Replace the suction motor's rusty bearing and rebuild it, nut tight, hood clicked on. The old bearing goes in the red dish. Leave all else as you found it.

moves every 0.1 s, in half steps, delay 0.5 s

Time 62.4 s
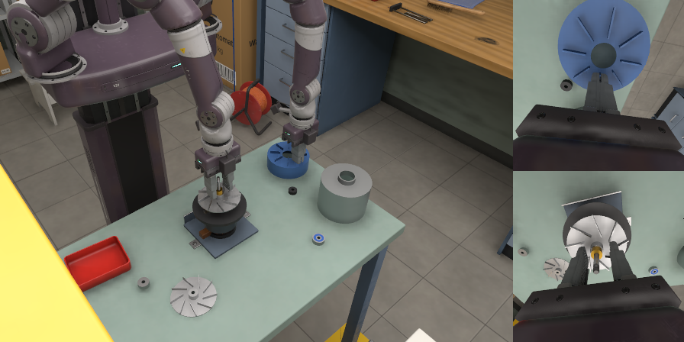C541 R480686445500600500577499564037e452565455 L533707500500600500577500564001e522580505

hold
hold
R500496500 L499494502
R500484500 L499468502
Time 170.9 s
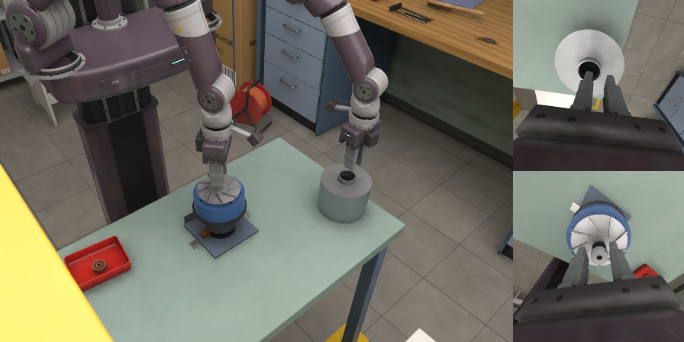C541 R480675445499600500488500401036e451556455 L565684470500600500577500564021e523577497

R497496500501384498500
R497496500501384498500
R497498500500384500500
R499498502500384500500
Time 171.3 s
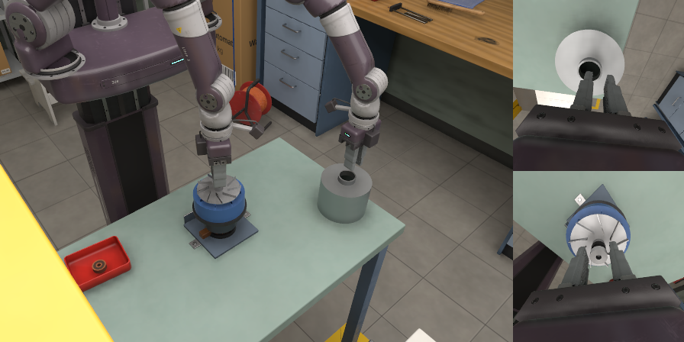C541 R480675445499600500530500404036e450556455 L565684469500600500577500564021e523577496

R499498502500386500500
R497498500503386500500
R497498500502386501500
R497498500500384500500
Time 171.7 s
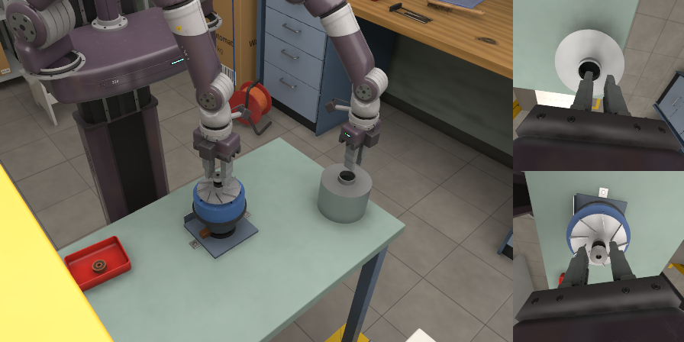C541 R480675445500600500591500458036e450555456 L565684469500600500577500564021e523577496

R497498500501384498500
R497498500501384498500
R497498500500384500500
R497500500500384500500
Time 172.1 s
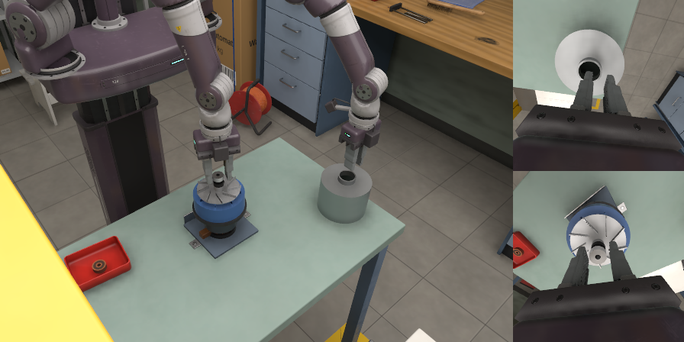C541 R480675445500600500592500539036e450555456 L565684470500600500577500564021e523577496

R497500500500386500500
R497498500500386500500
R497498500500384500500
R497498500500384500500
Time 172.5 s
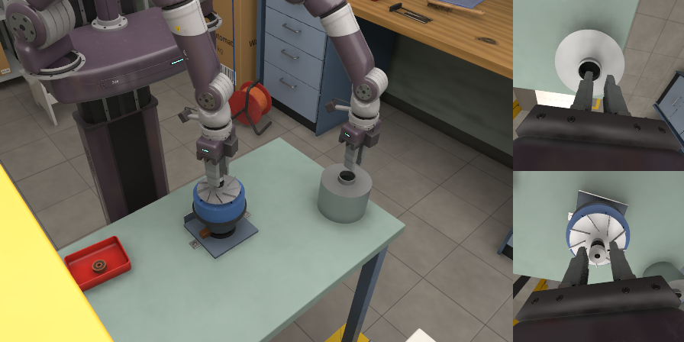C541 R480675445501600500532500595036e450555455 L565684469500600500577500564021e523577496

R497498500500384500500
R497498500503384500500
R496498502503384500500
R497498500500386500500
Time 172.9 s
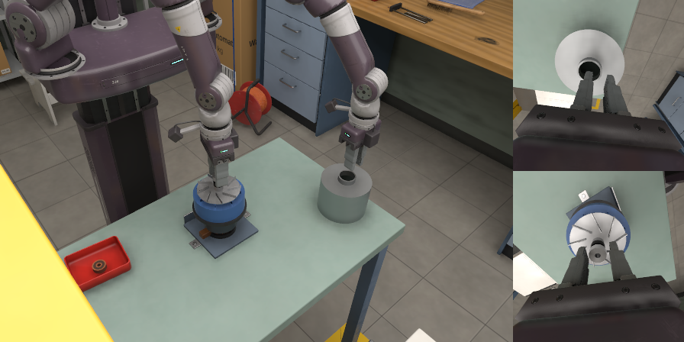C541 R480675445500600500452500588036e450555455 L565684469500600500577500564021e523577496

R497498500498386499500
R497500500501384498500
R497500500501384498500
R497498500500392500500
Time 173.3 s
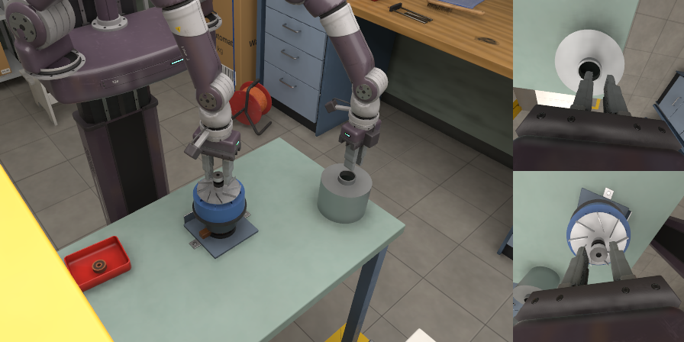C541 R480675445500600501403499522036e450555455 L565684469500600500577500564021e523577496

R497498500500432500500
R497498500500474500500
hold
hold
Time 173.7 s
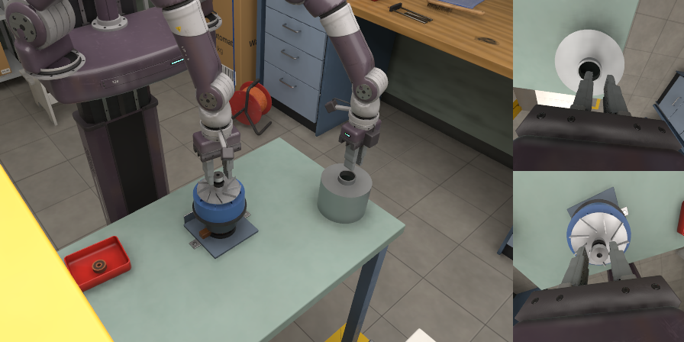C541 R480675445500600501418500443036e450555456 L565684470500600500577500564021e523577496

R497498500500500500464
hold
hold
hold
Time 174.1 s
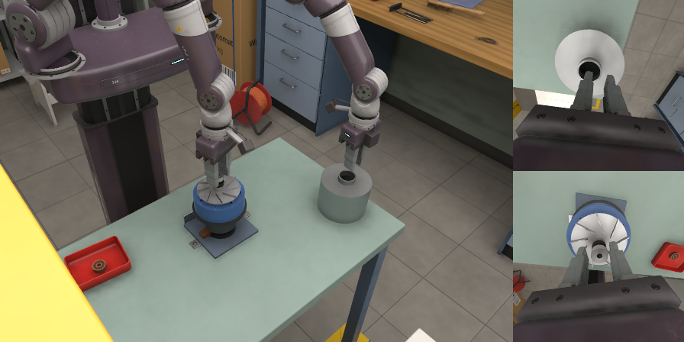C541 R480675445499600500448500415036e450556456 L565684469500600500577500564021e523577496

R497498503501508498500
R497500503501548498500
R497500503500590500500
R497500503500612500500
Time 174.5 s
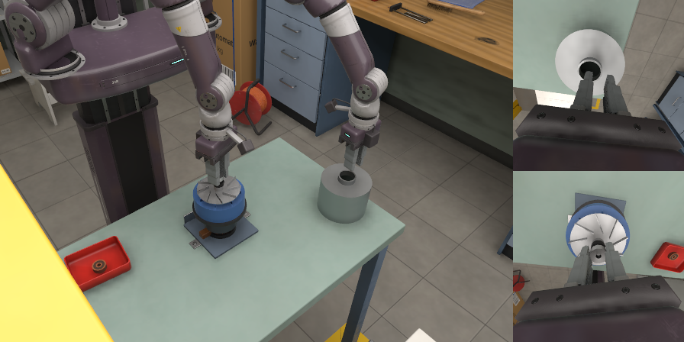C541 R480675445499600500448499415025e450555456 L564684469500600500577500564021e523577496

R497500503500616500500
R497500503500618500500
R497500503500618500500
R497500503499618502500
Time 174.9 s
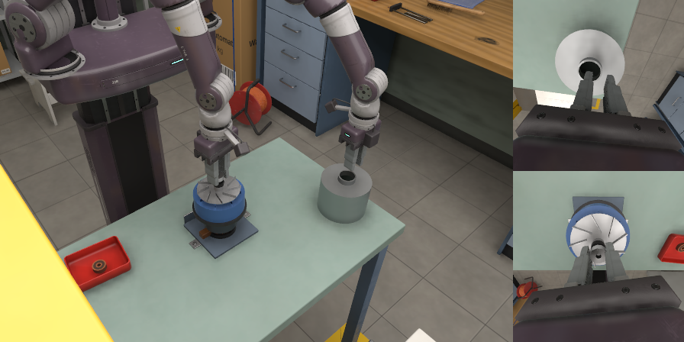C541 R480675445500600500431500428025e450555455 L565684469500600500577500564021e523577496

R497500503499616502500
R497500503500616500500
R497500503500618500500
R496500502500616500500
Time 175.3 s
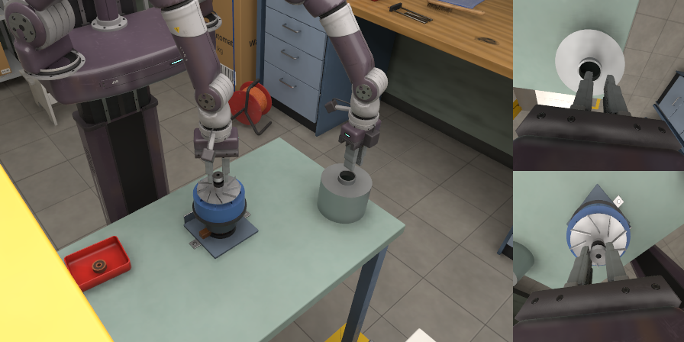C541 R480675445500600501400500492025e450555455 L565684469500600500577500564021e523577497

R496500502500616500500
R496500502500618500500
R496500502500616500500
R496500502500616500500
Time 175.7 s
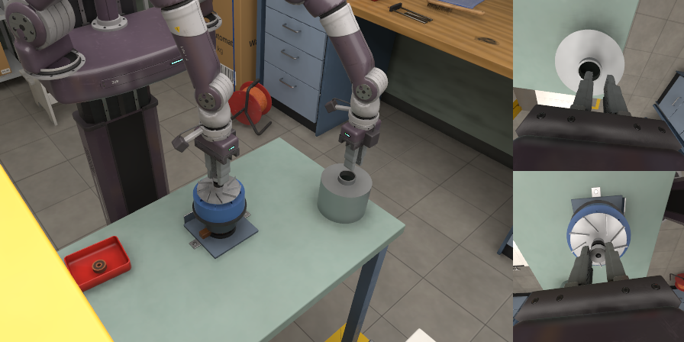C541 R480675445500600500435500576024e450555455 L565684469500600500577500564021e523577497

R496500502500616500500
R496500502499616502500
R497500503499616502500
R497500503499616502500
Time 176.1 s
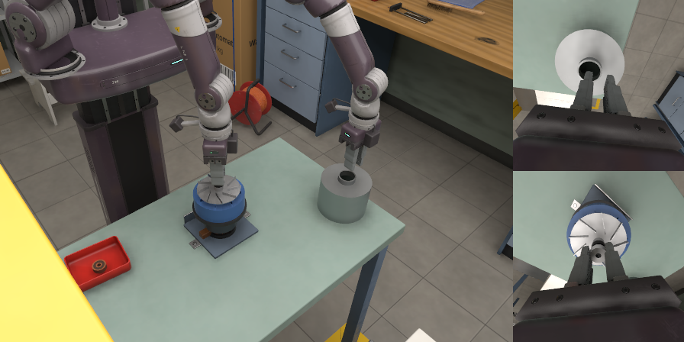C541 R480675445501600500513500599024e450555455 L565684469500600500577500564021e523577497

R497500503499616502500
R497500503499616502500
R497500503499616502500
R497500503499616502500
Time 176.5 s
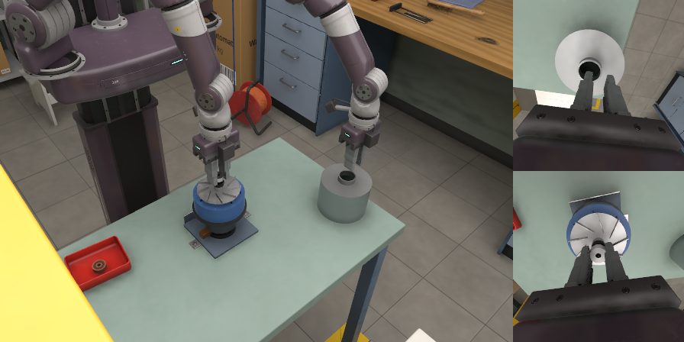C541 R480675445500600500582500557024e450555455 L565684469500600500577500564021e523577497

R497500503499616502500
R497500503499614502500
R497500503500616500500
R497500503500616500500
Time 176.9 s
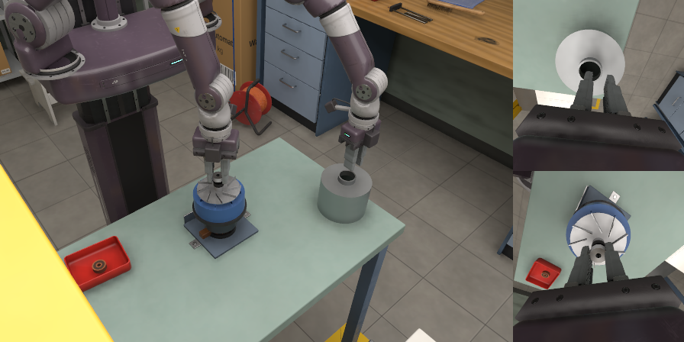C541 R480675445500600500597500477024e450556455 L564684469500600500577500564021e523577496

R497500503500608500512
R499500502500568500500
R499500502500528500500
hold
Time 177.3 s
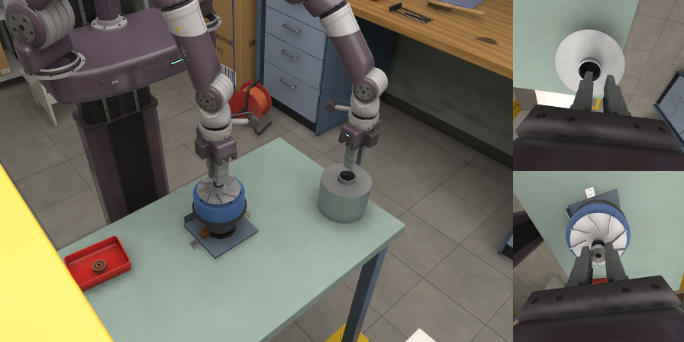C541 R480675445500600500549500413024e450556456 L564684469500600500577500564021e523577497

R497498500500492500500
R497498500500452500500
R497498500500410500500
R496498502500390500500
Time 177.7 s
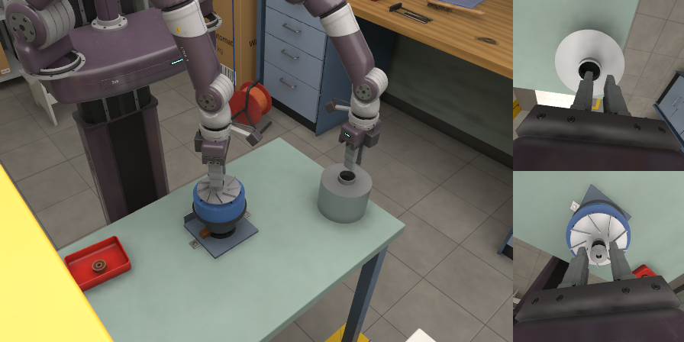C541 R480675445500600500489500401036e450556455 L565684470500600500577500564021e523577497

R497498500500386500500
R497498500501384498500
R497498500501384498500
R497498500500384500500
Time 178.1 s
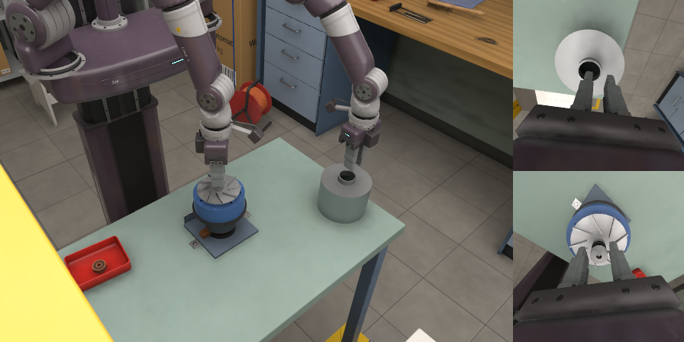C541 R480675445499600500510500401036e450556456 L565684469500600500577500564021e523577497

R497498500500384500500
R497498500502384501500
R497498500502384501500
R497498500500384500500
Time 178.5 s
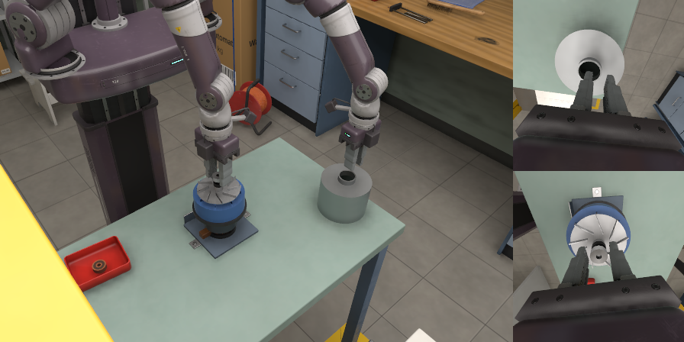C541 R480675445500600500580500440036e450556456 L565684470500600500577500564021e523577496

R497500500501386498500
R497500500501384498500
R497498500500384500500
R497498500500384500500
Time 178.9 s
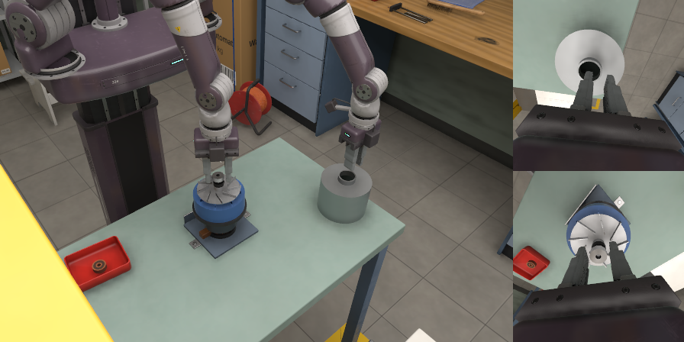C541 R480675445500600500598500520036e450556456 L565684469500600500577500564021e523577496

R497498500500386500500
R497498500500386500500
R497498500500384500500
R497498500500384500500
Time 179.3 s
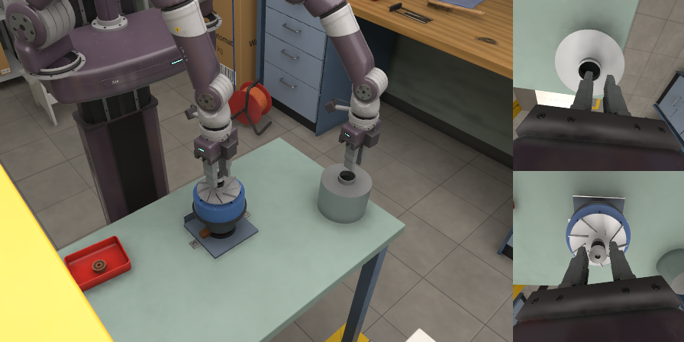C541 R480675445501600500551500586036e449556456 L565684469500600500577500564021e523577496

R496498502500384500500
R496498502500386500500
R497498500502386501500
R498498499502384501500
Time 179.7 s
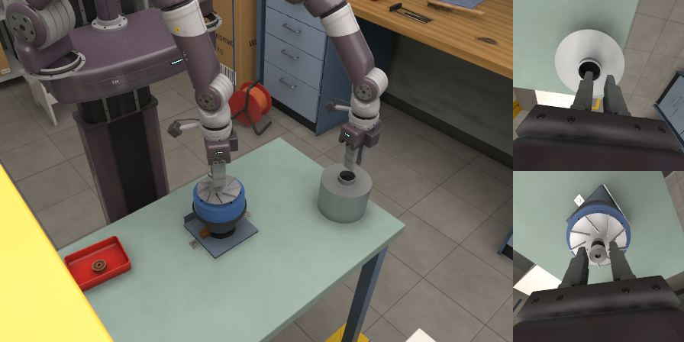C541 R480675445501600500471500596036e449556456 L565684469500600500577500564021e523577496

R497498500501384498500
R497500500501384498500
R497500500501384498500
R497498500500386500500
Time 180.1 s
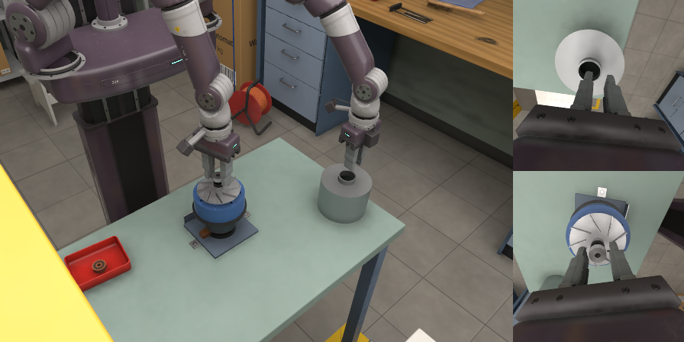C541 R480675445500600500410500543036e449556456 L565684469500600500577500564021e523577496

R497498500500394500500
R497498500501430498500
hold
hold
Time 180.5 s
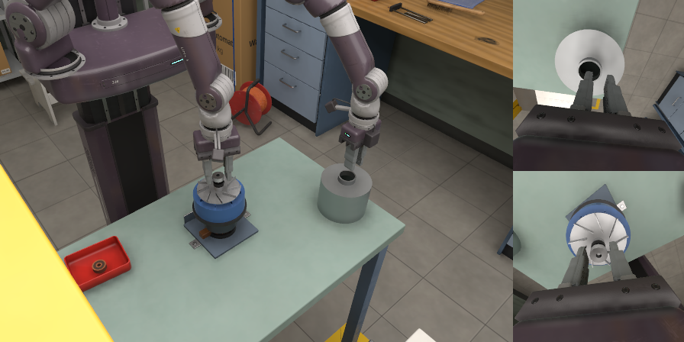C541 R480675445499600501408500461036e449556456 L565684469500600500577500564021e523577496

hold
R497498500500500500464
hold
hold
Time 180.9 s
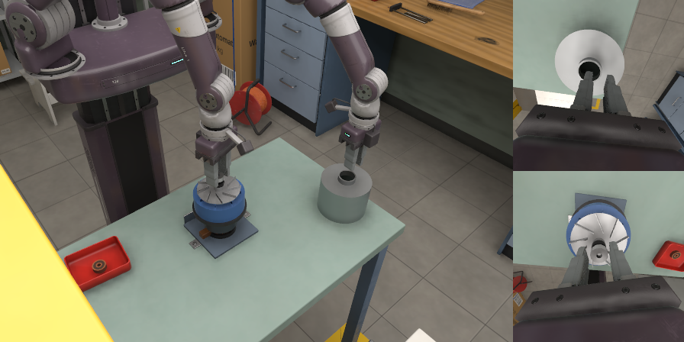C541 R480675445499600500448500415036e450556456 L565684470500600500577500564021e523577496

hold
R499498502498526499500
R499498502498570499500
R499500502500602500500
R499500502499614502500
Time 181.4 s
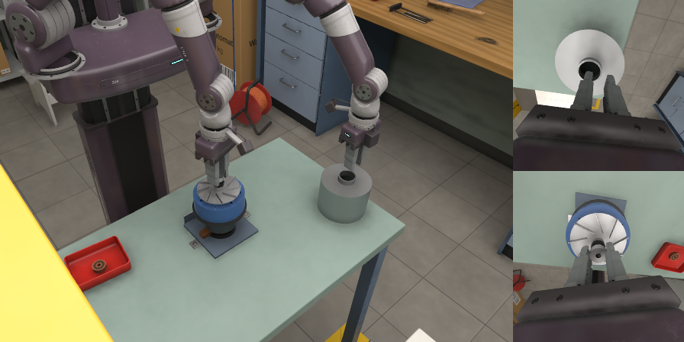C541 R480675445499600501448500415025e449556455 L565684469500600500577500564021e523577496

R499500502499616502500
R497500500499616502500
R497500500499616502500
R497500500499616502500
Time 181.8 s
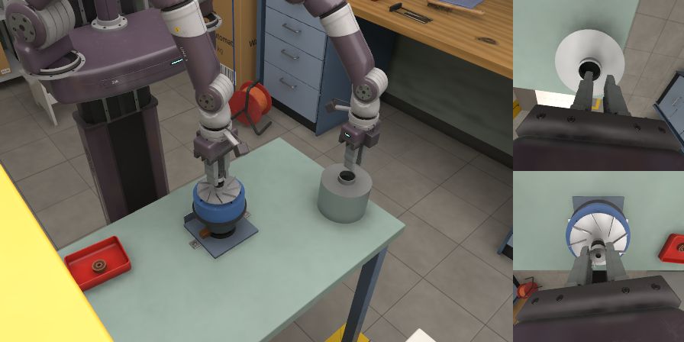C541 R480675445500600500430500428025e449556456 L565684469500600500577500564021e523577496

R497500500499616502500
R497500500499616502500
R496500502500616500500
R496500502500616500500
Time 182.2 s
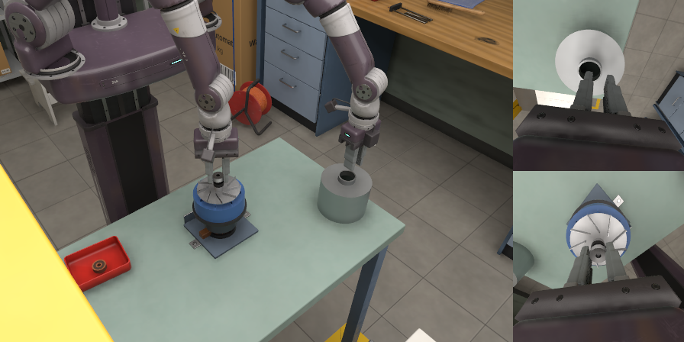C541 R480675445500600501400500503025e449556455 L564684469500600500577500564021e523577496

R496500502500616500500
R496500502500614500500
R496500502500614500500
R496500502500616500500
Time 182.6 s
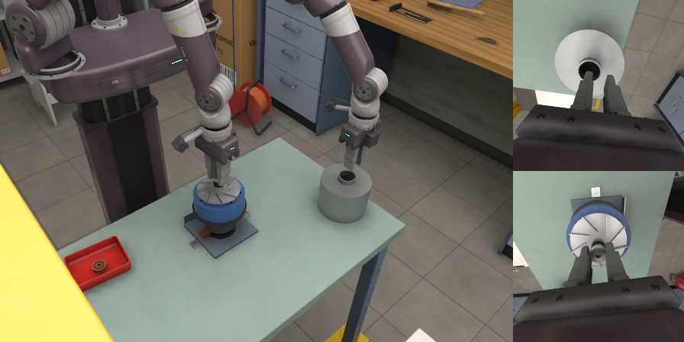C541 R480675445500600500435500576025e449556456 L565684469500600500577500564021e523577496

R496500502499618502500
R496500502499616502500
R496500502500616500500
R497500503500616500500
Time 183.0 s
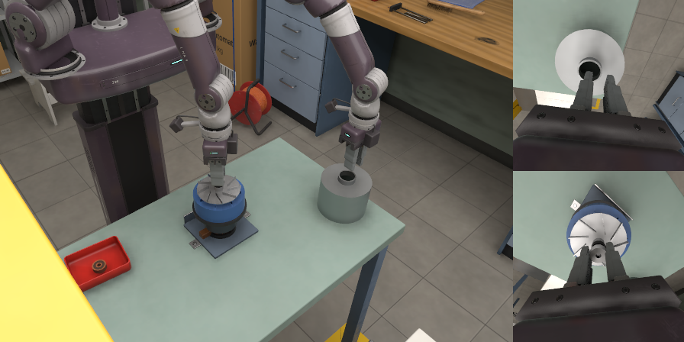C541 R480676445501600500513500599025e449556456 L565684469500600500577500564021e523577496

R497500503499616502500
R497498503499616502500
R497498503499616502500
R497498503500614500500
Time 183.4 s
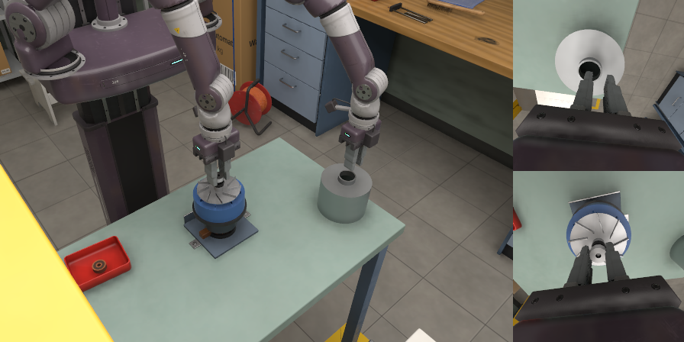C541 R480676445500600500582500557025e449556456 L565684469500600500577500564021e523577496

R497498503500616500500
R497500503500616500500
R497500503500616500500
R497500503499616502500
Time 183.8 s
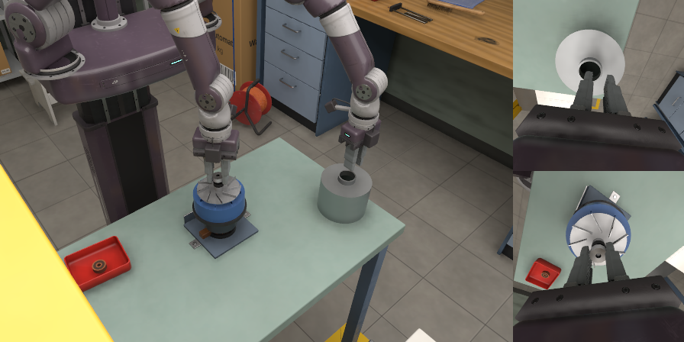C541 R480676445500600500597500477025e449556456 L564684469500600500577500564021e523577496

R499500502499592502511
R499498502500546500500
hold
hold
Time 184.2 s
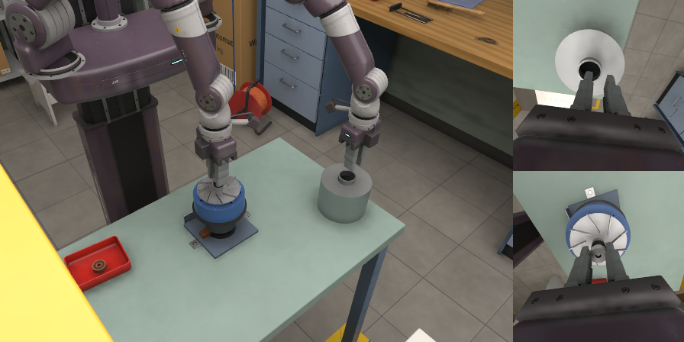C541 R480676445500600500548500412025e449556456 L565684469500600500577500564021e523577497

R497500500500474500500
R497500500500430500500
R497498500500398500500
R497498500501386498500
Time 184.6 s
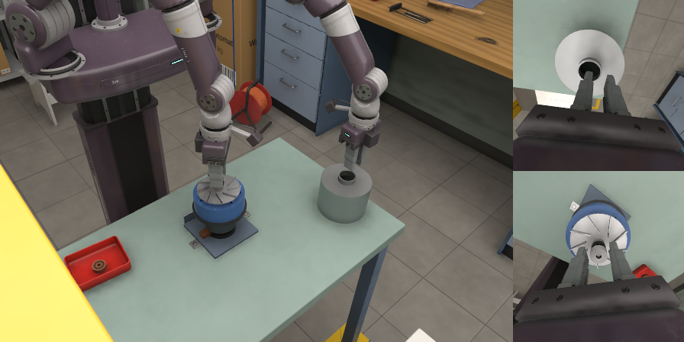C541 R480676445499600500489500401036e449556456 L565684470500600500577500564021e523577497

R497498500501386498500
R497498500500384500500
R497498500500384500500
R497498500501384498500
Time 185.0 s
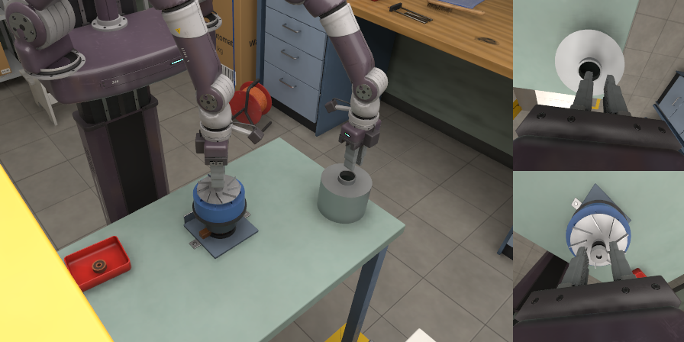C541 R480676445499600500510500401036e449557456 L565684469500600500577500564021e523577497

R497498500503386500500
R497498500500386500500
R497498500500386500500
R497498500500384500500
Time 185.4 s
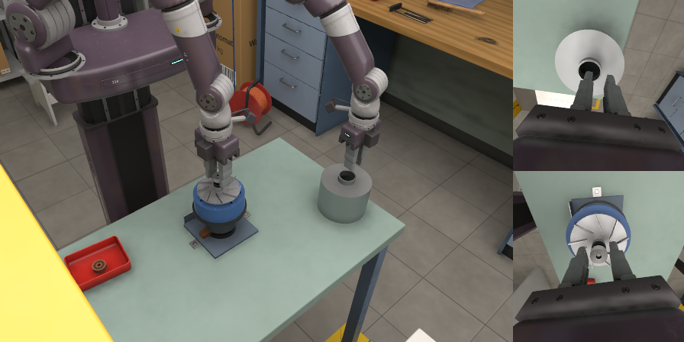C541 R480676445500600499580500440036e449556456 L565684469500600500577500564021e523577496

R497498500500384500500
R497498500500384500500
R497498500502384501500
R497498500502384501500
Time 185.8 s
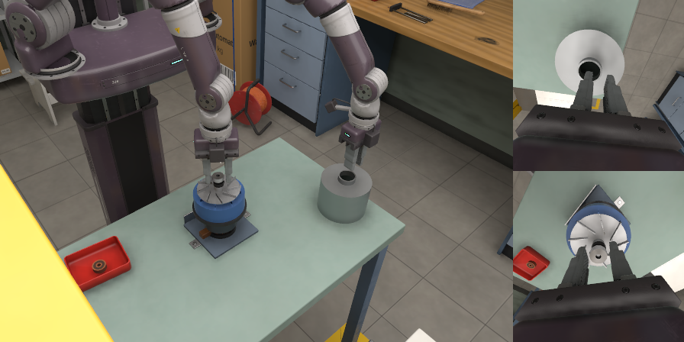C541 R480676445500600500598500519036e449556456 L565684469500600500577500564021e523577496

R497500500501386498500
R497500500501386498500
R497498500500386500500
R497498500500384500500
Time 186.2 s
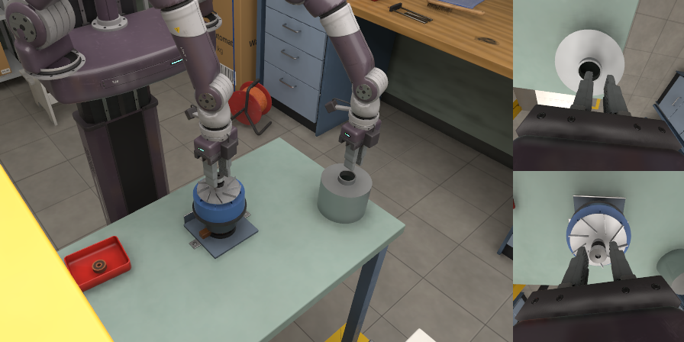C541 R480676445500600499551500586036e449556456 L565684469500600500577500564021e523577496

R497498500500384500500
R496498502500384500500
R496498502501384498500
R497498500501386498500
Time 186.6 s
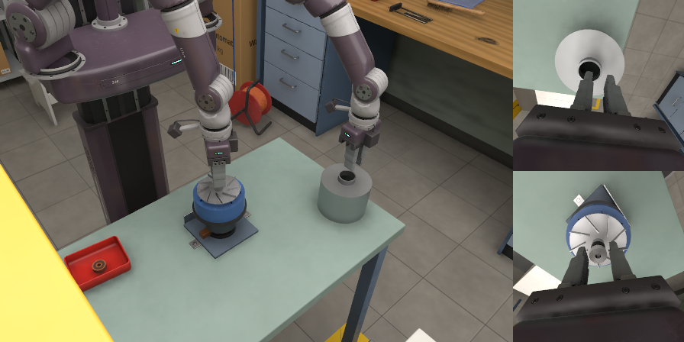C541 R480676445500600500471500596036e449556455 L565684469500600500577500564021e523577496

R497498500500386500500
R497498500500384500500
R497498500500384500500
R497498500501386498500
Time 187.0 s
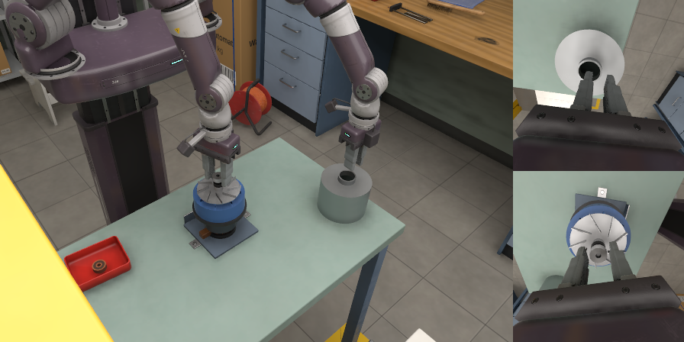C541 R480676445500600500409500542036e449556456 L565684469500600500577500564021e523577496

R497498500501410498500
R497500500500454500500
hold
R497498500
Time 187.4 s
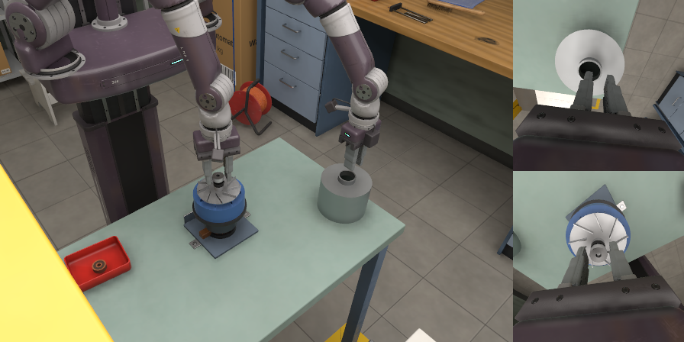C541 R480676445500600500408500461036e449556456 L565684469500600500577500564021e523577496

R497498500500500500500
hold
R497498500500500500464
hold
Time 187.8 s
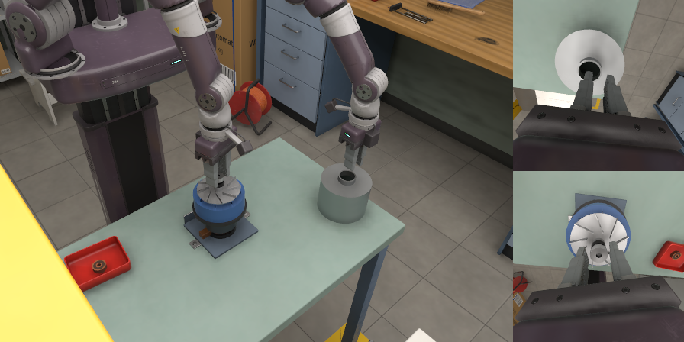C541 R480676445500600500447500415036e449556456 L565684469500600500577500564021e523577496

hold
hold
R499498502501524498500 L499508502
R499498502500570500500 L500528503
R499500502498604499500 L500542503
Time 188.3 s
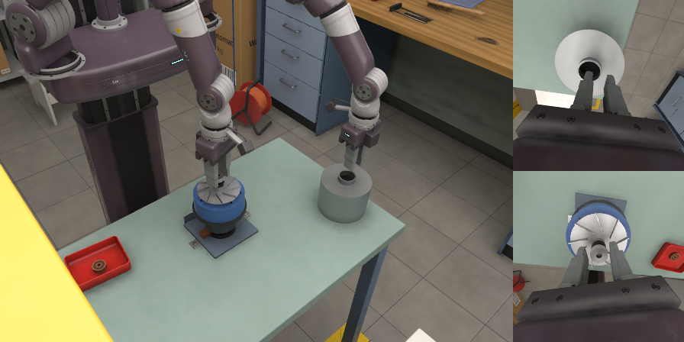C541 R480676445499600500448499415027e449556456 L565684469500600500577500564021e523577496

R499500502498614499500 L499544502
R497500500500616500500 L497530500
R497500500500616500500 L497512500
R497500500499616502500 L497500500
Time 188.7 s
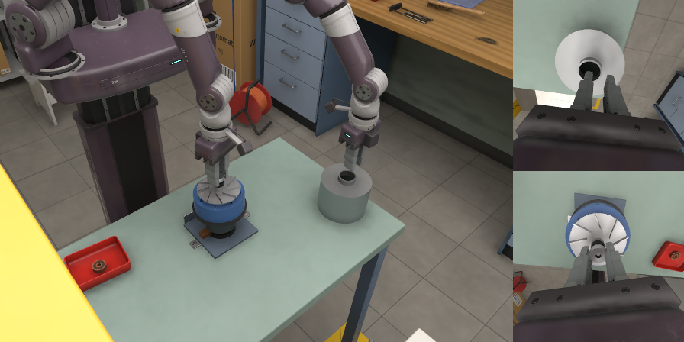C541 R480676445499600500443500418025e449556456 L565685469500600500577500564021e523578496

R497500500499616502500
R497500500499616502500
R497500500500616500500
R497500500500616500500
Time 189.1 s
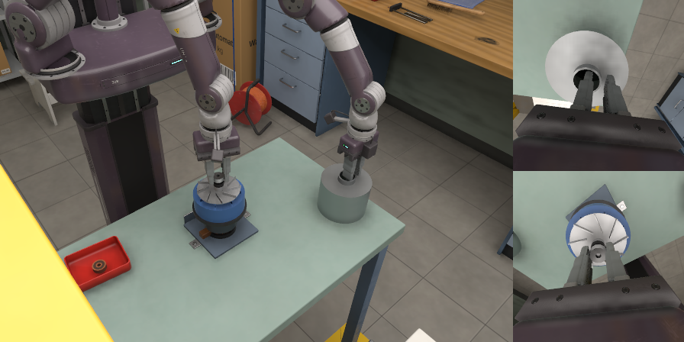C541 R480676445500600501402500482025e449556456 L565693470500600500577500564021e525585496

R496500502499616502500
R496500502499616502500
R496500502500614500500
R496500502498616499500
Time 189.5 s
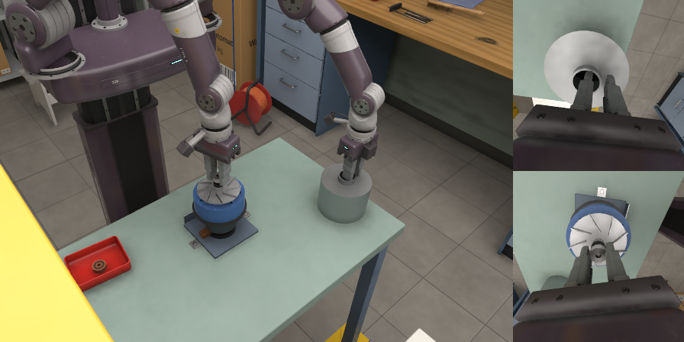C541 R480676445500600500421500561025e449556456 L565694470500600500577500564021e525586496

R496500502499616502500
R496500502499616502500
R496500502499616502500
R496500502499614502500
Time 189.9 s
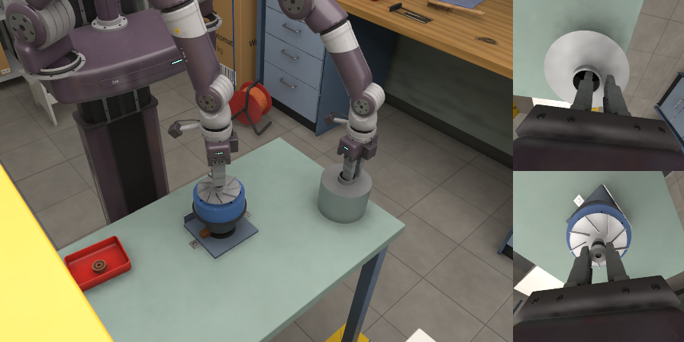C541 R480676445500600500492500600025e449556456 L565694470500600500577500564021e525586496

R496500502499616502500
R496500502499616502500
R497500503499616502500
R497500503500616500500
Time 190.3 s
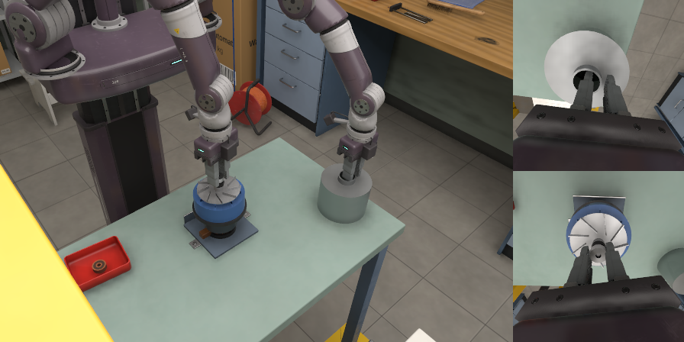C541 R480676445500600500569500572025e449556456 L565694470500600500577500564021e525586496

R497500503500616500500
R497500503500616500500
R497500503500614500500
R497500503500616500500
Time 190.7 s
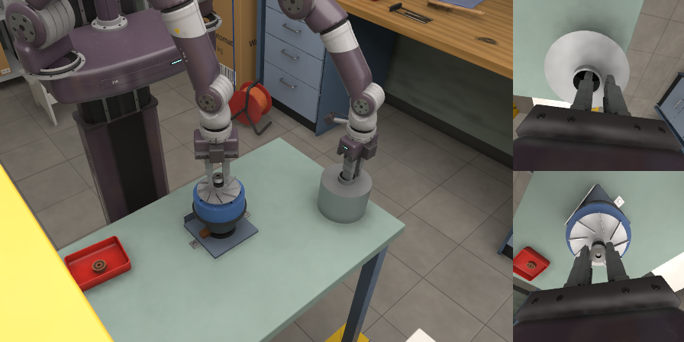C541 R480676445500600500600500498025e449556456 L565694470500600500577500564021e525586496

R499500502499616502500
R499500502499592502500
R499500502500546500500
hold
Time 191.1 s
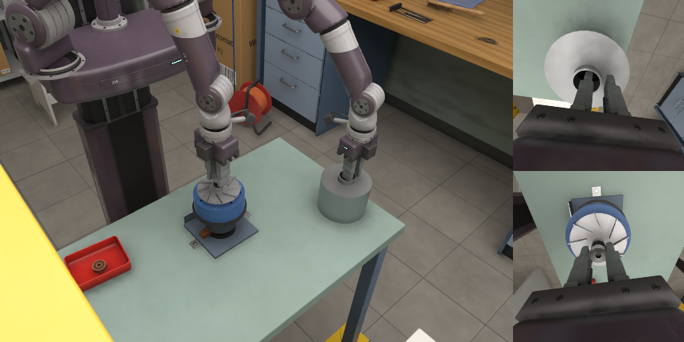C541 R480676445500600500565500424025e449557456 L565694470500600500577500564021e525586496

hold
R499500502498500499510 L497498500500500500479
hold
hold
